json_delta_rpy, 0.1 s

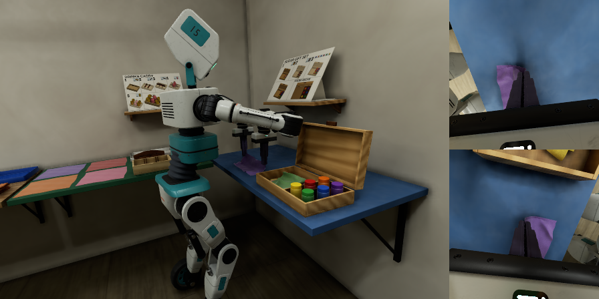R 381 -147 859, 0 6 -100, -99 15 1, 2. L 412 76 857, -2 -5 -100, 99 -15 -1, 2. Base. Camera -398 -1081 1234, 49 84 -23, 85 -51 -8

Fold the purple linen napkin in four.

{"right": {"position": {"x": 7.5, "y": -0.7, "z": -7.5}, "grip": 0.01}, "left": {"position": {"x": 7.5, "y": -0.7, "z": -7.0}, "grip": 0.01}}
